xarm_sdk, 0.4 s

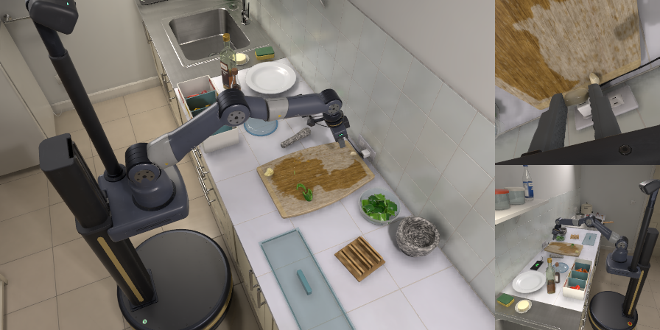R 783 -98 133, 32 -7 -95, 20 98 0, 25. Base. Camera 118 -925 1226, 21 60 -77, 93 -37 -4
arm.set_servo_cartesian([782.9, -98.3, 132.7, -179.8, 18.9, 168.5])
arm.set_gripper_position(195)
base.move(0.0, 0.0, 0.0)

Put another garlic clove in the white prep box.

arm.set_servo_cartesian([773.6, -92.3, 133.2, -179.2, 18.2, 170.7])
arm.set_gripper_position(175)
